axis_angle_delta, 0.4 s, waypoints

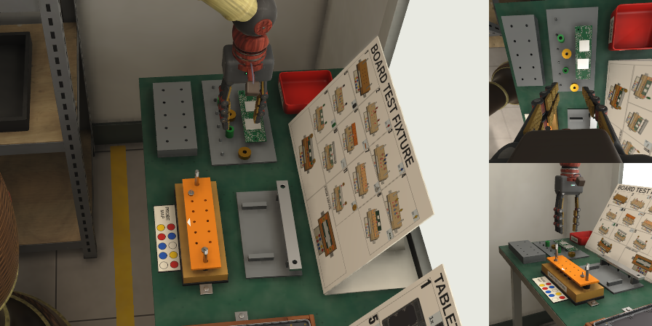R 667 -152 117, -2 0 -100, 86 -51 -2, 53. Camera -51 -949 1386, 41 44 -80, 79 -61 7

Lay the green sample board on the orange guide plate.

position: 6.1 2.4 -3.9; rotation: -0.24 -0.70 -0.67 0.8
